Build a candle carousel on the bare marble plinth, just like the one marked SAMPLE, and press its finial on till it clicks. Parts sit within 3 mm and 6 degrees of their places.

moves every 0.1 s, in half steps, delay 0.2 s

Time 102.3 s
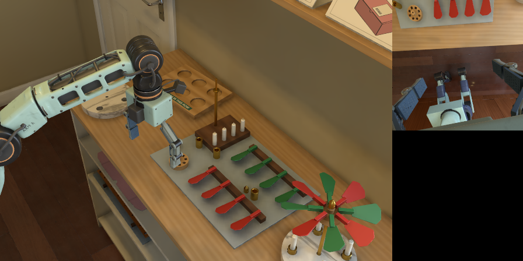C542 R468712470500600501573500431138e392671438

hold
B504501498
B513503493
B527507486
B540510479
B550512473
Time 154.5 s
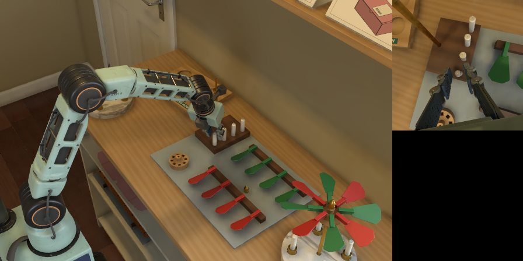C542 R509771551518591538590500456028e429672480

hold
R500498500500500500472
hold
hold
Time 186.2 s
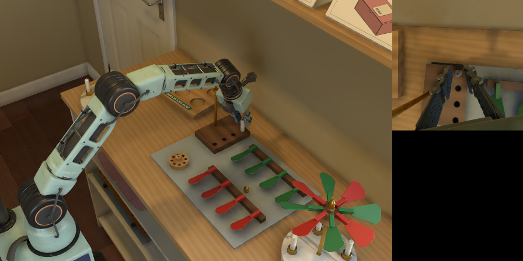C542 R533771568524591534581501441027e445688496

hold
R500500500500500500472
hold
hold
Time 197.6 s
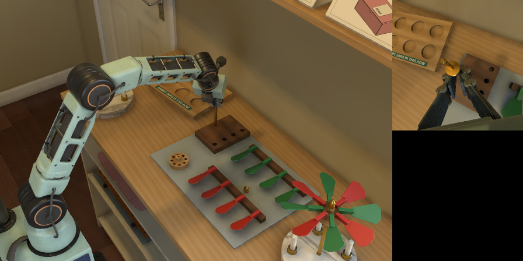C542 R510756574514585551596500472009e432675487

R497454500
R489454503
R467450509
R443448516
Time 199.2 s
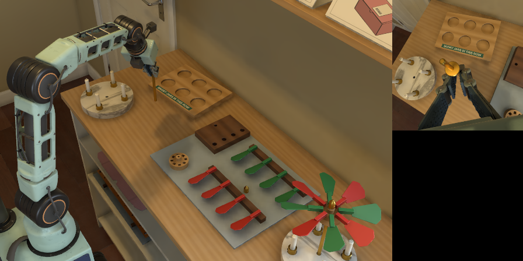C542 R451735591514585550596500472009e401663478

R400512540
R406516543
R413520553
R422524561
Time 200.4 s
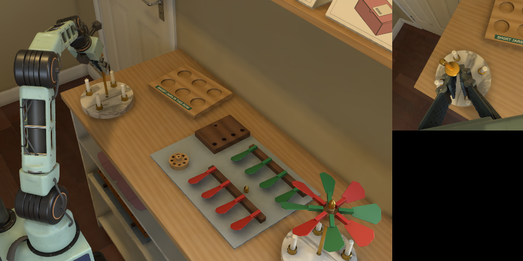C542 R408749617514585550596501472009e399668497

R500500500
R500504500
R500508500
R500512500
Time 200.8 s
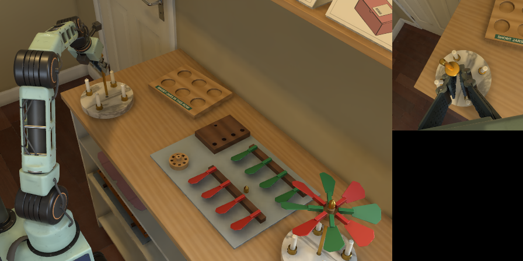C542 R408750617514585550596501472009e399668497

R500510500
R500510500
R500510500499500501500
R500512500
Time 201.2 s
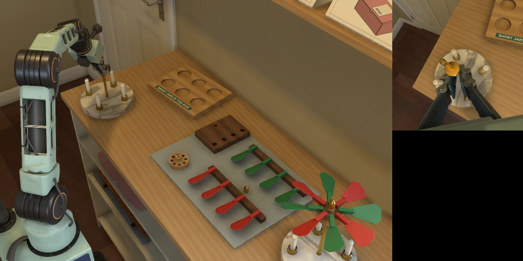C542 R408752617514585550596501472009e399669497

R500512500
R499512499
R499510499
R500508500
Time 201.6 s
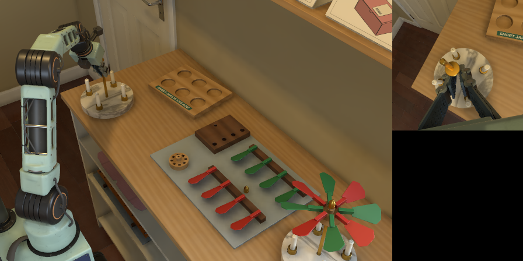C542 R408755617513586550596501472009e399669498

R500504500
hold
hold
R500502500500500500520
hold
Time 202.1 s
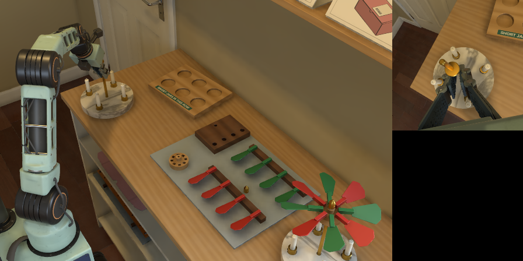C542 R408756617513586550596501472009e399669499

hold
hold
hold
hold
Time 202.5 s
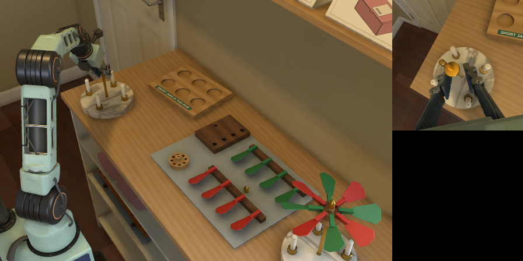C542 R408756617513586550596501472029e399669499

hold
hold
hold
R496500484
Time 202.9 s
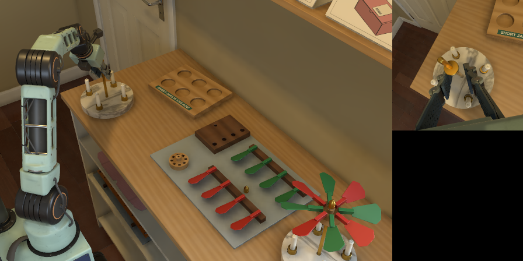C542 R408756617513586550596501472029e399669499

R492500469500500500503
R495498460
R505498459
R528500448497500500500
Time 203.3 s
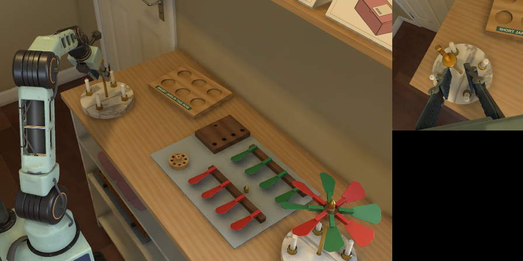C542 R407756611513585550596501472032e398667494

R549498436
R568498429496500501500
R575498428494500503500
R576498429
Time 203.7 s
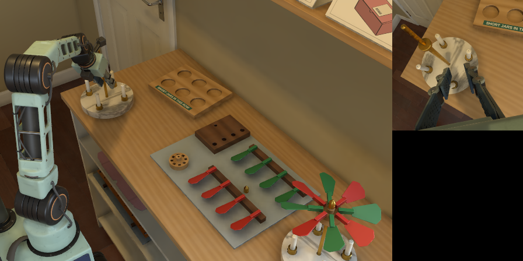C542 R416755599513586549596501472032e398664483

R579498429494500500500
R579500429493500501500
R578504428493500501500
R578506425494500500500
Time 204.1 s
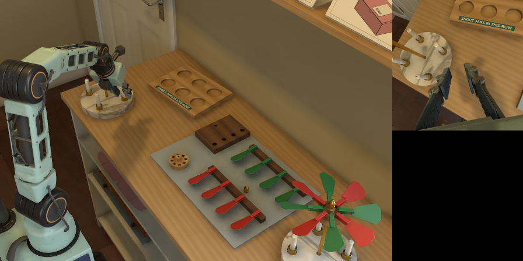C542 R434755583512588546596501472032e397662474

R576508424494500500500
R572514425493500501500
R568518424
R568522421496500501500
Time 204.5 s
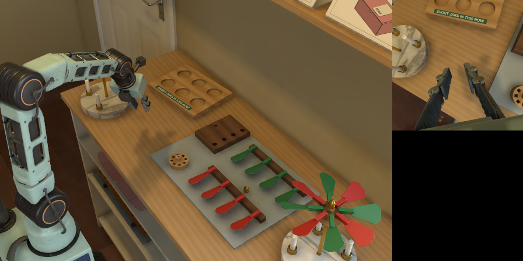C542 R452758565511590542596501473032e397662470

R565522421494500500500
R564526422494502500500
R562528421494502500500
R559532423496500501500
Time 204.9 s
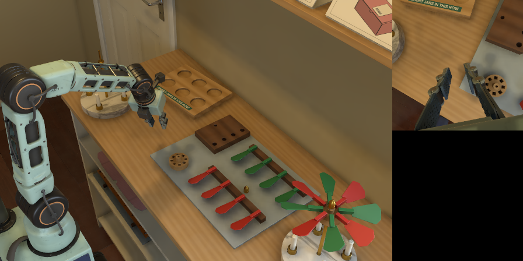C542 R467763547511591540596501472032e398662468

R555538430496500501500
R541536450
R526530469497500500500
R513518485
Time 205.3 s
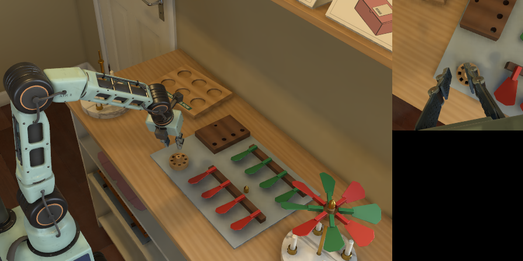C542 R478770534510592538596501472032e404662470

hold
hold
hold
R500512500499500499500
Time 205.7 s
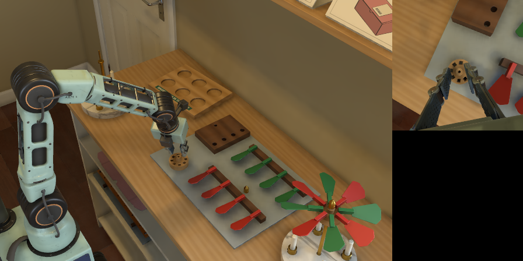C542 R479772533510592537596501472032e405663470

R501524499
R503528500
R501522499
R500514500
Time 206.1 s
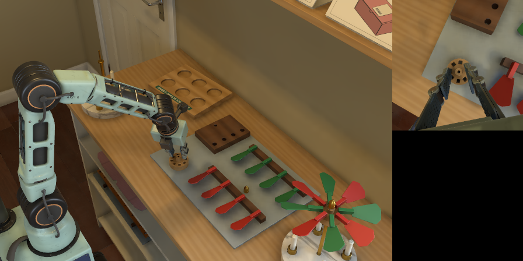C542 R479777533511592537596500472032e407663472

hold
R500500500
R501500499500500500468
hold
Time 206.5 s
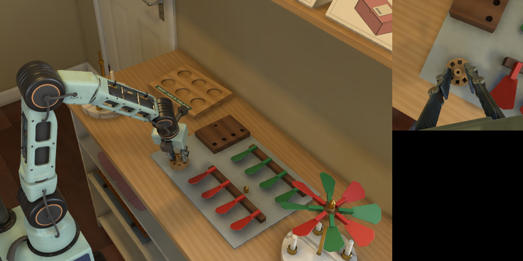C542 R479778533511592537596500472032e408663472

R500500500
hold
hold
hold
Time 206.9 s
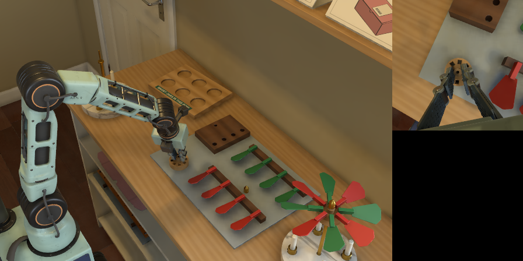C542 R479778533511592537596500472017e408663472

hold
hold
R500486500
R497474503
R487462515500502500500
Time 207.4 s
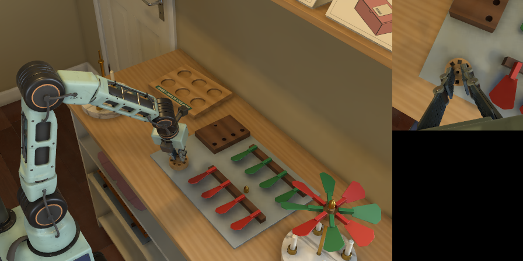C542 R479777533511592537596500472017e407663472

R475456532
R459446550500502500500
R449440560500504500500
R444438565500504500500
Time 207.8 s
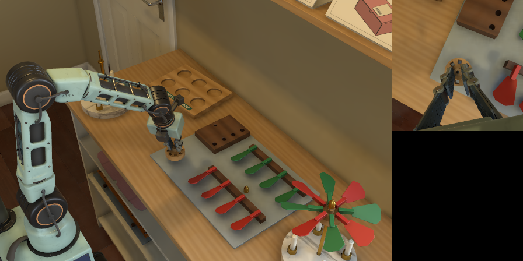C542 R472765541511592536596500470017e401662469

R444438568500504500500
R444442568500504500500
R443442571501506501500
R443444571501506501500
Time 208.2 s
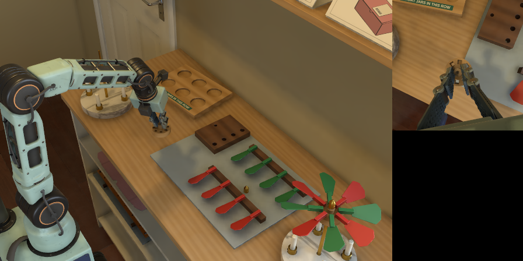C542 R461753554513593536595499468017e396661467

R442444570501506501500
R442444570501506501500
R442442570500504500500
R443442571500504500500
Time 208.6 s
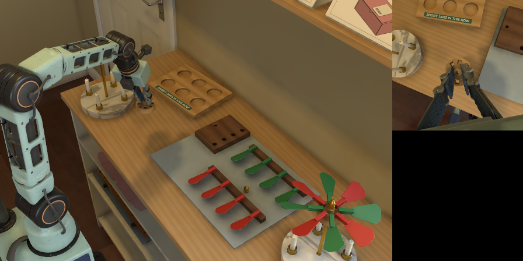C542 R448741569514593535593500463017e395662469

R442442572503506500500
R442446570503506500500
R441444571501506501500
R442446570501504501500
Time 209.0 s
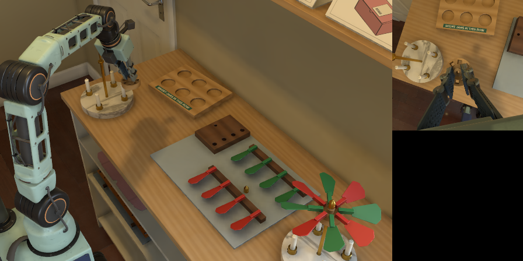C542 R435728585516593535591500459017e398663477

R439446572501504499500
R439454572501504499500
R436464575501504501500
R436486578501504501500
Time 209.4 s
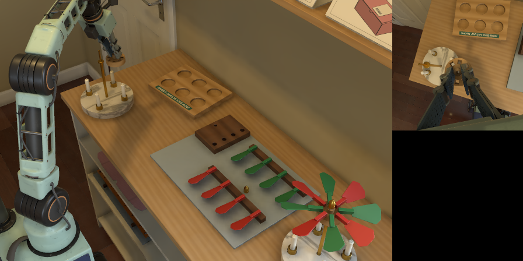C542 R422717600517593534590500456017e401666490

R438506577501504499500
R454522559
R472526535
R488516514
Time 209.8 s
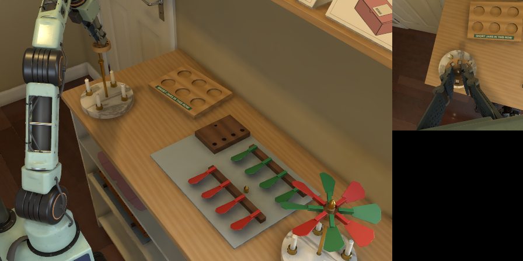C542 R408718616518593533588500453017e400673507

R496506504501500501500
hold
hold
R500502500
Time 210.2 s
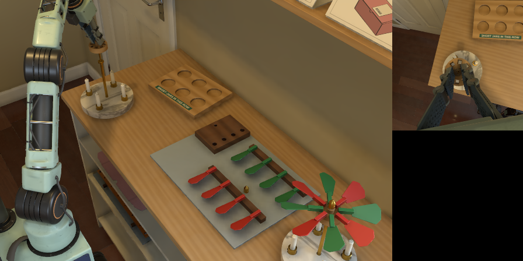C542 R407719617517592534588501453017e399674508

R499506501
R500510503
R500512503
R499512501
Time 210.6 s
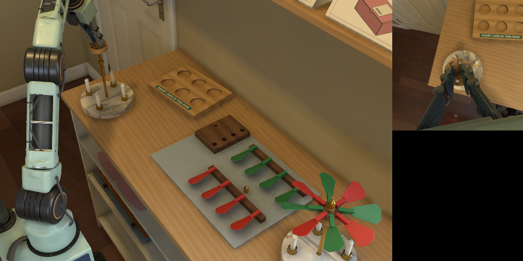C542 R407720617517592534588501453017e399674508

R499512499
R500510500
R500510500
R500512500
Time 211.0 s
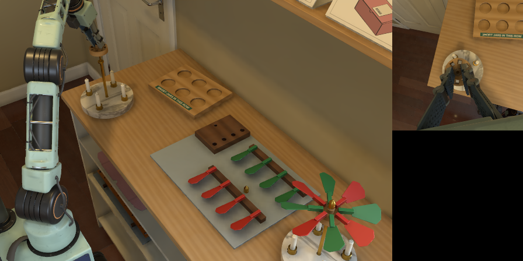C542 R407723617517592534588501453017e400674507

R500510500
R500510500
R500510500
R500510500
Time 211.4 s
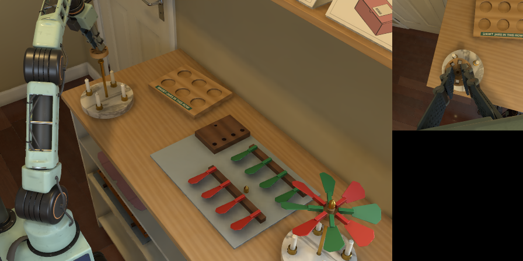C542 R407725617517592534588501453017e400674507

R500512500
R500512500
R500510500
R500510500
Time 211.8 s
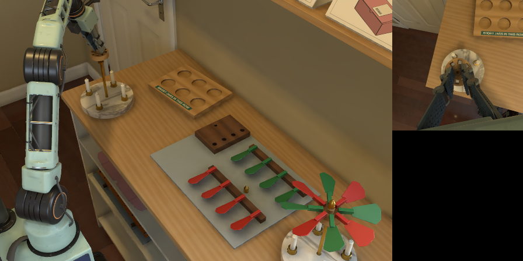C542 R407728618517592534588501453017e400673507

R500512500
R500512500
R500510500
R500510500
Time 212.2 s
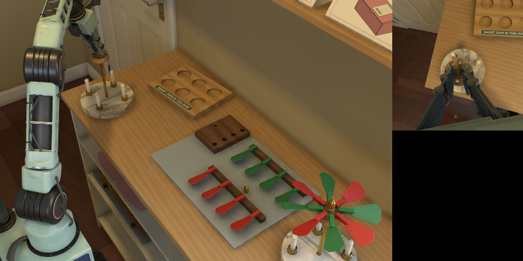C542 R407730618517592534588501453017e400673506

R500512500
R500510500
hold
R500506500
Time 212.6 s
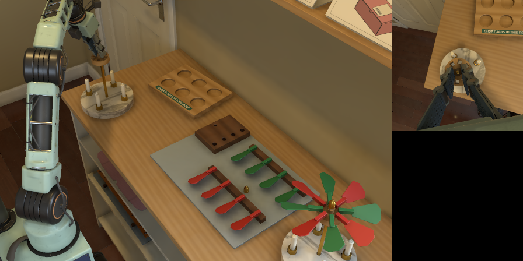C542 R407732618517592534588501453017e400673506

hold
R500500500
hold
hold
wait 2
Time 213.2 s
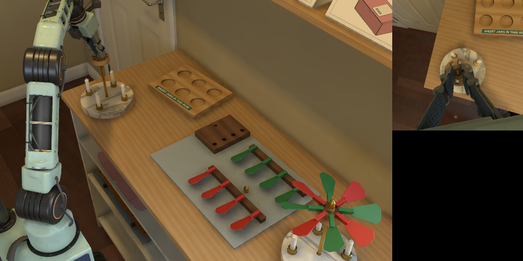C542 R407732617517592534588501453017e400673506

hold
R500500500500500500514
hold
hold
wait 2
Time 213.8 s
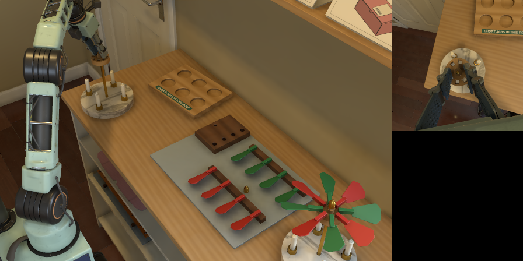C542 R407732617517592534588501453031e400673506

hold
R500484500
R500466500500500500491
R501458499
R507460493500502500500
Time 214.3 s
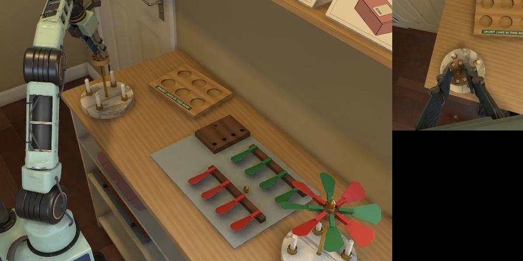C542 R407727617517592534588501453024e400673506

R526468475500504500500
R548476457500504500500
R566490439500506500500
R576506429500508500500
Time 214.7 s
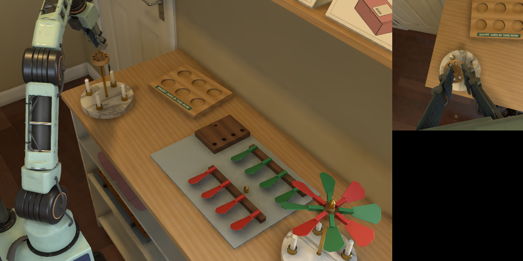C542 R414721611518592534587501451022e400671502

R579518424500510500500
R576526424500510500500
R575532425499510499500
R578534422499510499500
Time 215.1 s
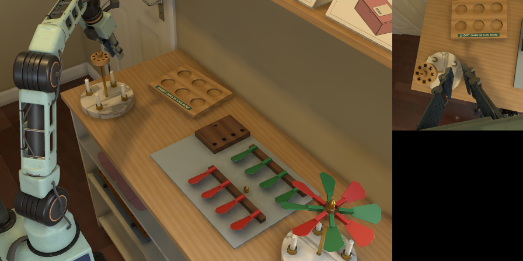C542 R432726595521592533583501445022e401665487

R575536425500512500500
R574538426500512500500
R574538426499512499500
R574540426499512499500
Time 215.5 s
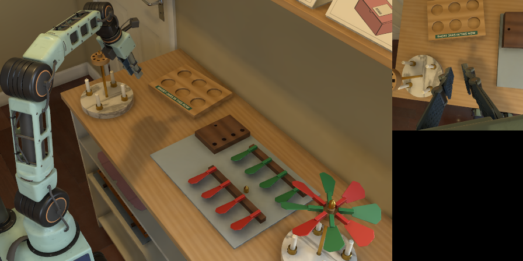C542 R446733580524592532579501439022e398663476

R572540425500512500500
R571540426500512500500
R572540425499512499500
R574542424499512499500
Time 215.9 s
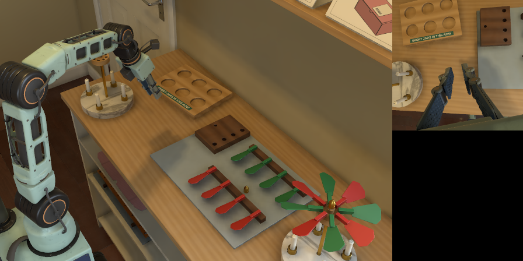C542 R462741564526592530573501432022e397662471

R572542425500512500500
R569544425501512499500
R569544425500512497500
R569544422499512499500
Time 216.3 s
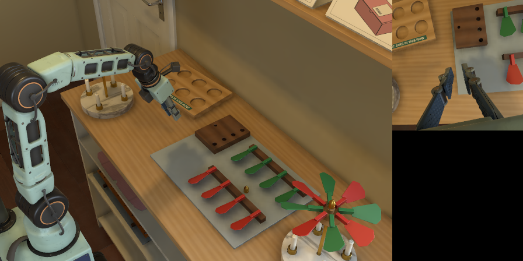C542 R480752546530591528566501425022e398662469

R568544424500510500500
R567546425500510500500
R564548428499510499500
R561550433500508497500
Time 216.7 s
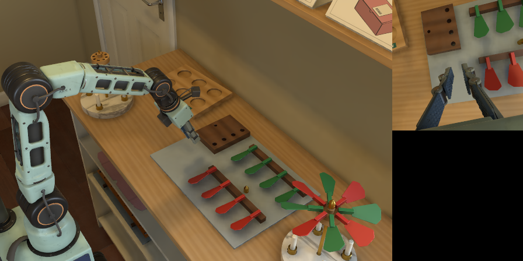C542 R494761531532591526561501421022e403662470

R545544449501506499500
R532534464
R516518485499502499500
R504506496
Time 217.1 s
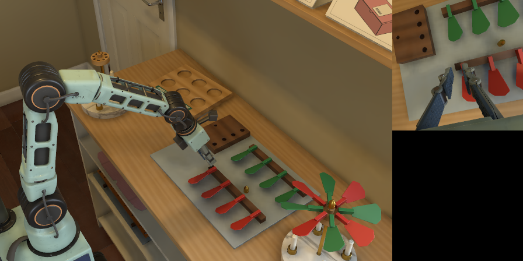C542 R504770520533591525557501418022e410664472

hold
hold
R500512500
R501526501
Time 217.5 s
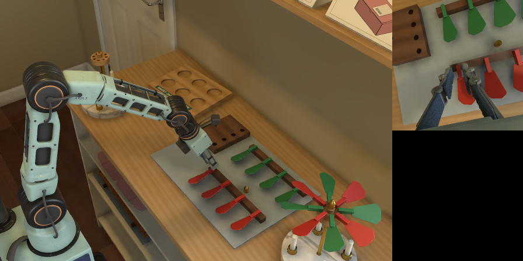C542 R505771519534591524557501418022e411664472

R501530501
R500526500
R499516499
R500506500500500497500
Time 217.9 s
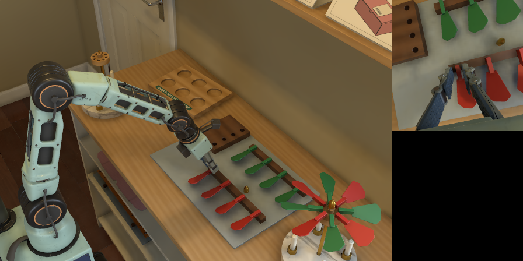C542 R505777519534591524557501418022e414665474

hold
R500498500500500500500
hold
R500500500500500500478
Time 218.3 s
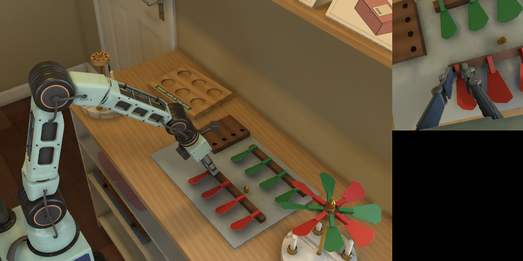C542 R505777519535591524557500418022e414665474

hold
hold
hold
hold
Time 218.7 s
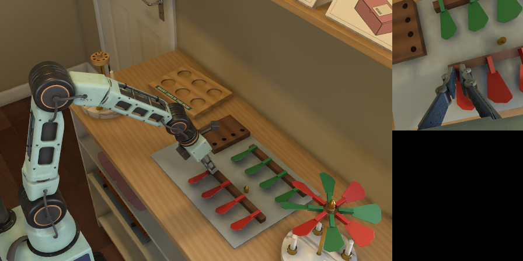C542 R505777519535591524557500418009e414665474

hold
hold
hold
R500484500
R500466500
